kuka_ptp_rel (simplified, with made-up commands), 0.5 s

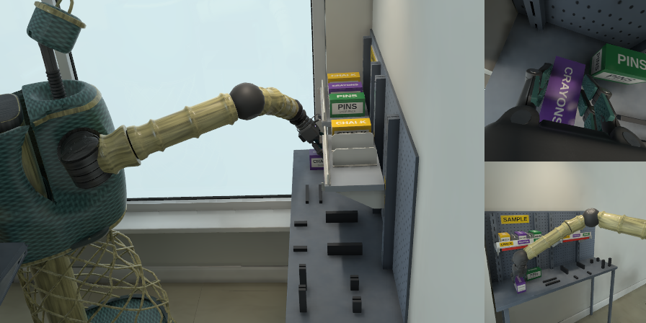R joints 104 11 50 71 76 61 100, 1003 -68 833, 50 -31 -81, -52 -86 0, 55. Torso joints 591. Base. Camera -29 -1779 1898, 32 82 -48, 91 -40 -9

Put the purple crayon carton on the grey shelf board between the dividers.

PTP_REL {A1 2.68, A2 0.17, A3 0.09, A4 6.99, A5 -0.78, A6 2.34, A7 5.31}
GRIP(52.7)
